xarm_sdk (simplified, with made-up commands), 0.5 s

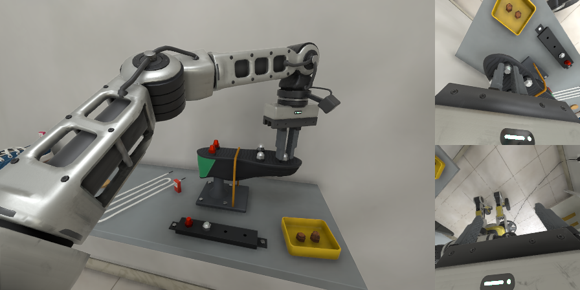R 302 -268 343, 0 0 -100, 0 -100 0, 110. L 548 167 172, 0 0 -100, -78 63 0, 17. Base. Head 36 21. Camera 115 55 354, 75 55 -36, 59 -81 0
right.set_servo_cartesian([301.8, -268.4, 343.1, 180.0, 0.0, -0.1])
right.set_gripper_position(850)
left.set_servo_cartesian([548.5, 166.7, 172.0, -179.9, 0.2, -128.9])
left.set_gripper_position(128)
base.move(0.0, 0.0, 0.0)
head.move(36.2, 21.0)

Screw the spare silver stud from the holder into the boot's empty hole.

right.set_servo_cartesian([301.6, -268.4, 343.1, 180.0, 0.0, -0.1])
left.set_servo_cartesian([548.0, 167.3, 172.0, -180.0, 0.2, -191.1])
left.set_gripper_position(102)
base.move(-0.1, 0.0, 0.0)
